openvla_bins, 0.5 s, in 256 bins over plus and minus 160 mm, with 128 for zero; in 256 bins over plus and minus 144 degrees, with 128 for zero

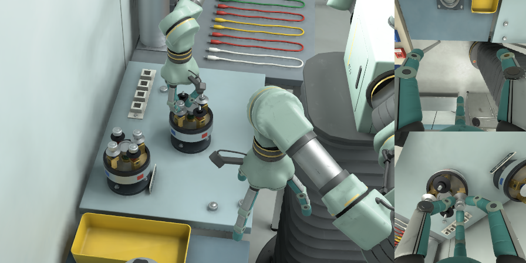R -44 -75 1660, -1 71 70, -100 6 -7, 23, tips 0 -19 147, 17 10 146, -17 10 146. L 122 138 1201, -1 72 70, -40 -64 65, 142, tips 0 82 147, 71 -41 147, -71 -41 147. Base. Camera 1266, 2 -71 -70

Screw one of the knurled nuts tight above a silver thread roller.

128 128 128 128 148 148 7 128 136 125 118 123 123 138 123 124 128 128 128 128 128 128 255 128 128 128 128 128 128 128 128 128 128 128 128
